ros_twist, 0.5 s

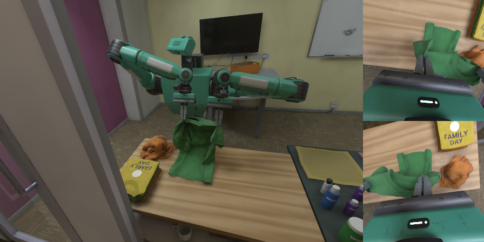R 444 78 1058, 42 0 -91, 1 -100 0, 3. L 456 253 1051, 29 -3 -96, -1 -100 3, 4. Base. Camera 1183 315 1458, -83 -28 -48, -28 96 -7

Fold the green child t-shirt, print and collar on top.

right_twist: {linear: {x: 0.078, y: -0.001, z: 0.150}, angular: {x: 0.00, y: -0.13, z: 0.01}}
right_gripper: {position: 0.000}
left_twist: {linear: {x: 0.069, y: 0.001, z: 0.144}, angular: {x: 0.03, y: -0.24, z: 0.02}}
left_gripper: {position: 0.000}
cmd_vel: {linear: {x: 0.000, y: 0.000}, angular: {z: 0.000}}
